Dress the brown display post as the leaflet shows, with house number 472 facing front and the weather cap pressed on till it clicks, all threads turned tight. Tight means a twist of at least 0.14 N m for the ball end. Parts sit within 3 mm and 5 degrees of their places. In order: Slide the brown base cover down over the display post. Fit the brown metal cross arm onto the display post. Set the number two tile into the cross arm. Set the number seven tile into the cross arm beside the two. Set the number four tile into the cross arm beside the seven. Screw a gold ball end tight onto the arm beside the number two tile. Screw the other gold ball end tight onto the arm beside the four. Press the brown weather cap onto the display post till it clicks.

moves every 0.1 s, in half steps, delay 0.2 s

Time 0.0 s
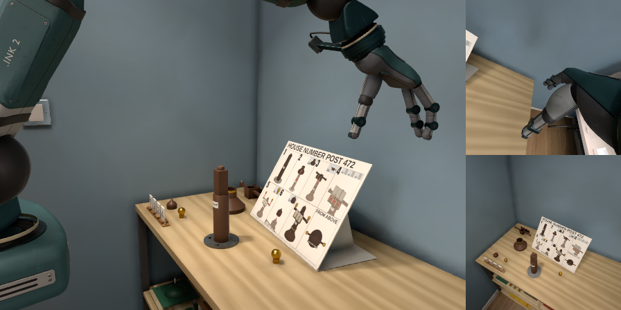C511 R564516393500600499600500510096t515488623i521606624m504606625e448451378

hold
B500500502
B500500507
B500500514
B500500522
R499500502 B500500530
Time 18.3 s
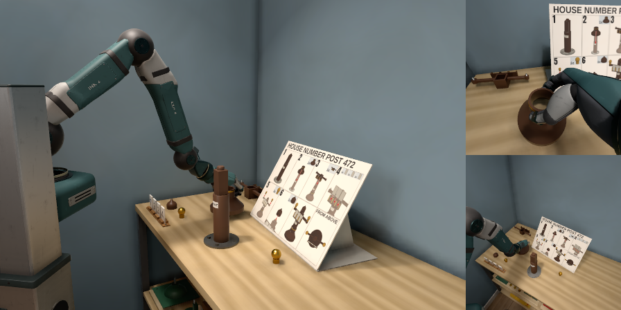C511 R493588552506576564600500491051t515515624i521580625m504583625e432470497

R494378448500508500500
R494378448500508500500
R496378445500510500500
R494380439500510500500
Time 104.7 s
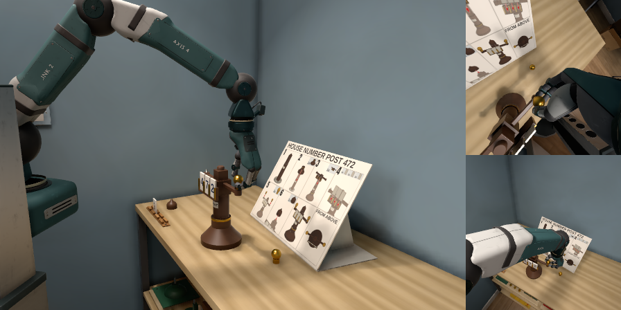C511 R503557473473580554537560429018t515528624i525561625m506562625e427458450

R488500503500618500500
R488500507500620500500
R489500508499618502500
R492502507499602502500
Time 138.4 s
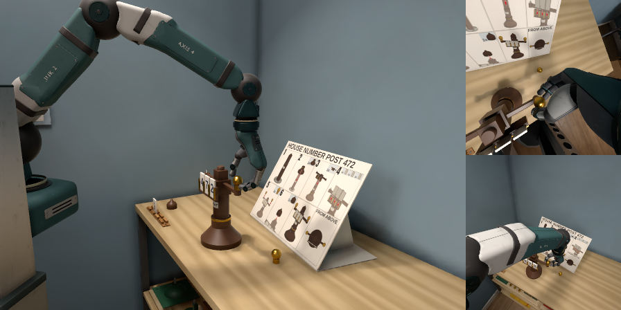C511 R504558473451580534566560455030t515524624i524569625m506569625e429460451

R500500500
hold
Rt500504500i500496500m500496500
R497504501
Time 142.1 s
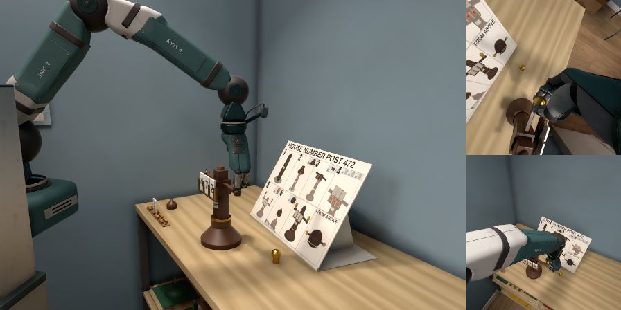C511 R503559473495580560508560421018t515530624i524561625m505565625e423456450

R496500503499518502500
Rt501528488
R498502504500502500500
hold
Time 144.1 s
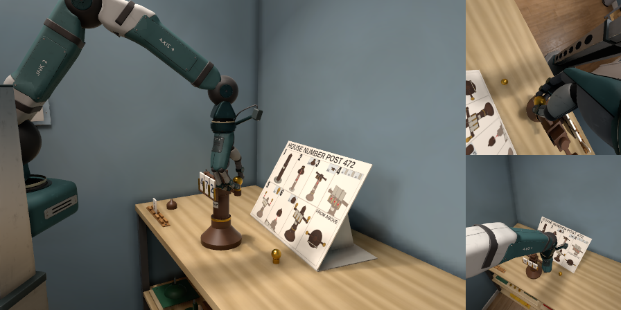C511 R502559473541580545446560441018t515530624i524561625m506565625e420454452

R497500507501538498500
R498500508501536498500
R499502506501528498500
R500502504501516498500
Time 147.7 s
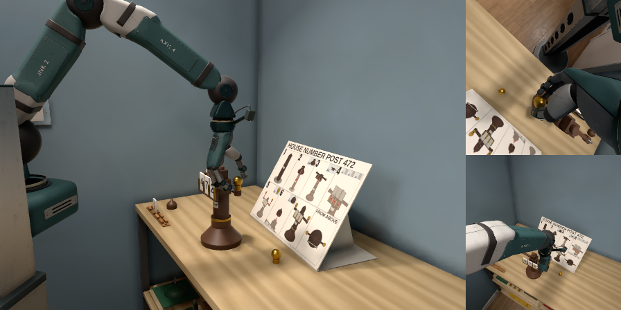C511 R502558473553580529429560462031t515524624i524570625m506570625e419454453

R508500493500416500500
R511500492500396500500
R512500494500388500500
R512498497500386500500
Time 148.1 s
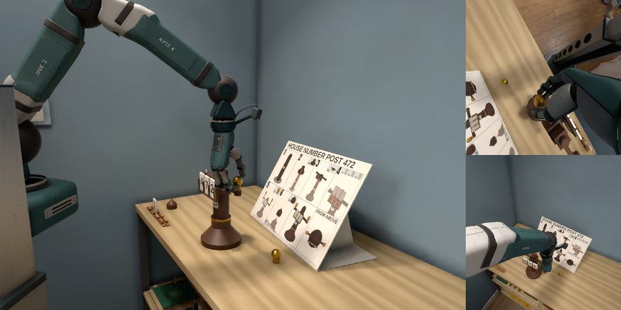C511 R502558473538580547451561437031t515524624i524570625m506570625e420454451

R513500500500386500500
R513500502501386498500
R512500503501386498500
R510500507500386500500
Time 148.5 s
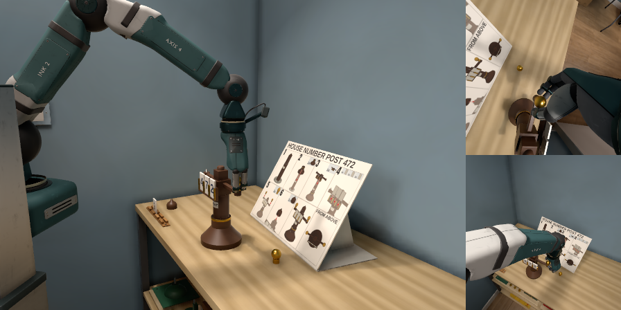C511 R503558473491580560512560421031t515524624i524570625m506570625e424456450

R508500511500386500500
R507500512501386498500
R503500512501386498500
R501500512500386500500
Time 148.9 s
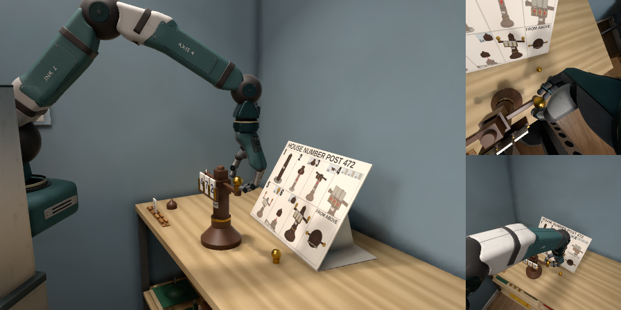C511 R504558473450580534566560455031t515524624i524570625m506570625e430461451

R500498513500386500500
R496500513500386500500
R494500513500386500500
R491500509500390500500
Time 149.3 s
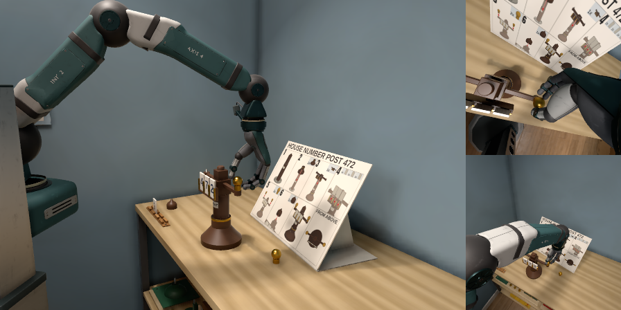C511 R504558474442580486578560519031t515524624i524570625m506570625e433464454

R492500507500406500500
R493500505500426500500
R496500503500458500500
R500500500500484500500
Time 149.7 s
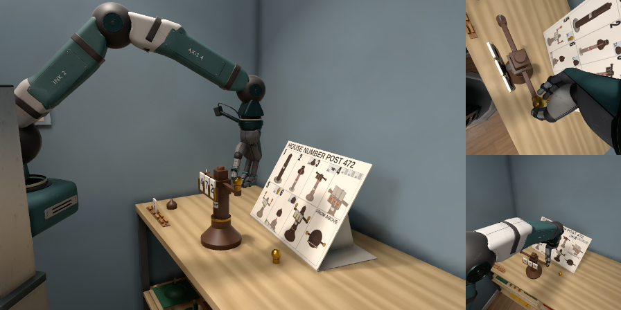C511 R503558475469580449543560568031t515524624i524570625m506570625e432464457

hold
hold
R496500498500502500500t500506500i499496500m501495500
R495502496
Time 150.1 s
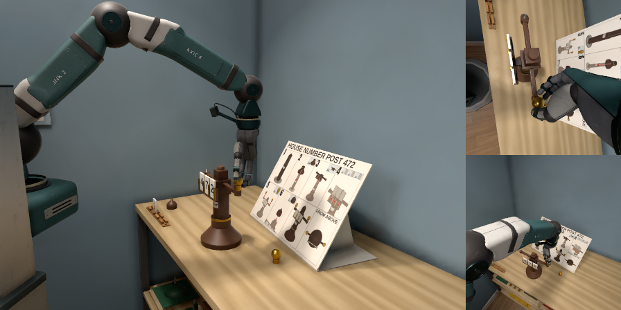C511 R503558475479580444529560575031t515524624i524570625m506570625e432463458

Rt500501500m500495500
Rt500498500i500496500m500495500
Rm499500500
Ri500496501m500501500
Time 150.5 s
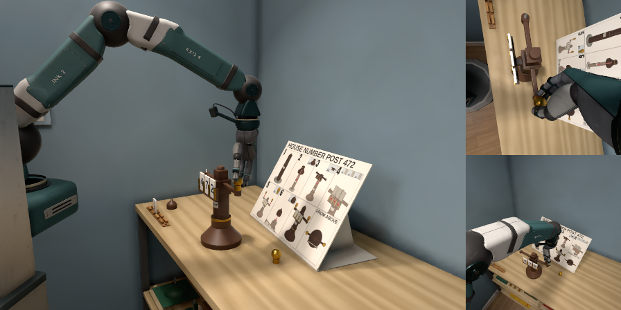C511 R503558474479580444530560575024t515527625i523566625m507566625e431463457

Ri500496501
Rt501503500i500500499m500499500
Rt501508498i500498498m500496498
Rm500496499
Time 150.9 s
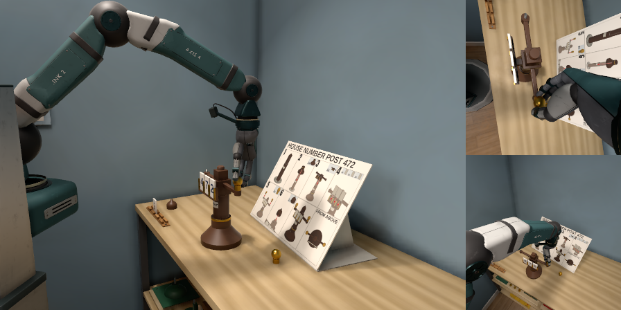C511 R503558475479580444530560574024t515525625i524562626m506566626e431463458

Rt501508498i499496499m500495498
Rt501509498
Ri499495499m500494498
R500502500500502500500t501511498m500493498
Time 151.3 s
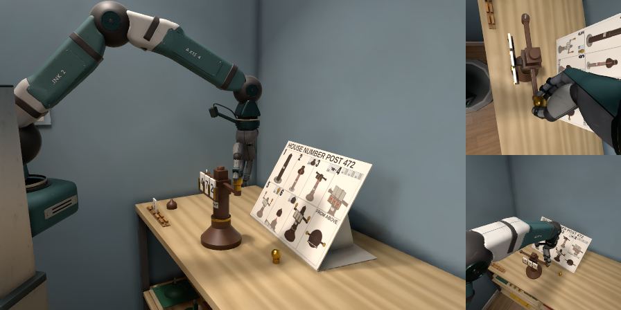C511 R503558474479580444530560574020t515527624i524562625m506564625e431463458

R501502498500516500500
R502500496500532500500t501513497i499495499
R504500495500546500500t501514496m499492497
R504502495500552500500t501515496i499494498
R503502495500556500500t502516496m499491497
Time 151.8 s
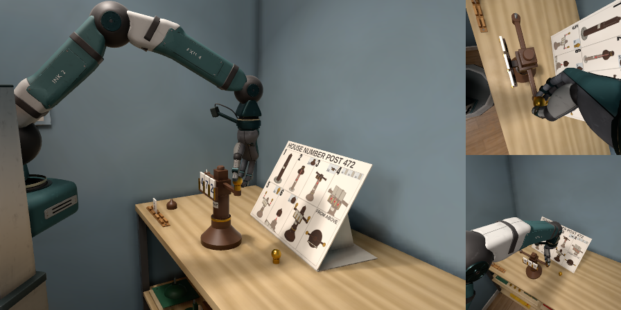C511 R503558474471580448541559569020t515528624i524561625m507564625e432463457

R503500495500554500500t502517495i499493498m500491496
R503500495500546500500t502518495m500490496
R502502496499536502500i499493498
R499502497499522502500t503520494i499492497m499489495
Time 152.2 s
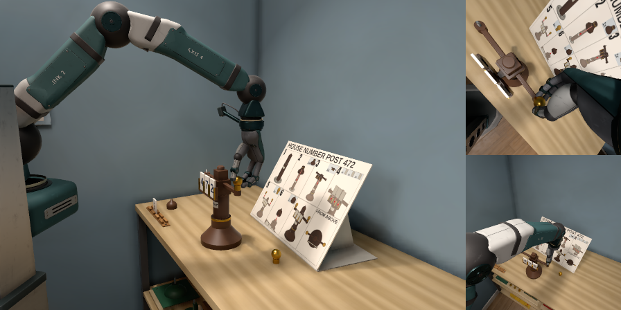C511 R503558474453581464564559549019t514528624i524561625m506564625e432464456

hold
R498500499500500500500t503522493m500488495
hold
R498500499500502500500t503524492i498491497m500488495
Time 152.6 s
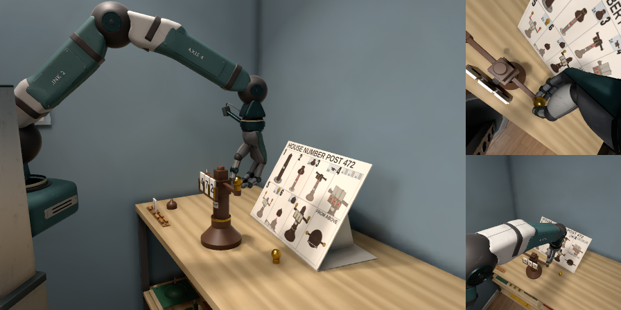C511 R503559474448580471570559540019t514528624i524560625m506563625e433464455

R498502499500516500500
R499502497499530502500t503525491i498490496m499486494
R500502496499544502500t504526490i498489496
R500502496499552502500
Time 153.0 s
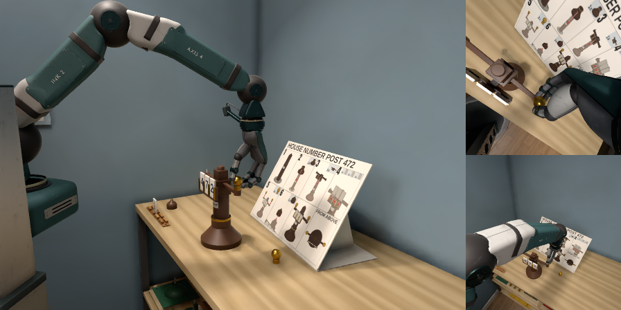C511 R503558474447581475573559534018t514529624i524560625m506564625e432463455

R499502493500556500500t505528489m500485493
R499502493499554502500
R498502495499548502500t507529489i497489496m499483493
R497502496499538502500
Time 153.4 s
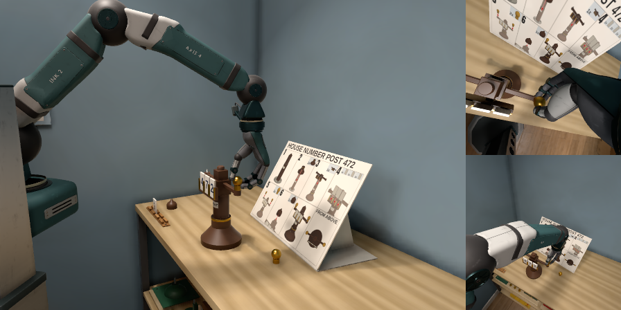C511 R503558474441581496581559506018t512529624i525560625m507564625e432463453

R496502498499522502500
Rt510529489
R498502499
Rt511530489
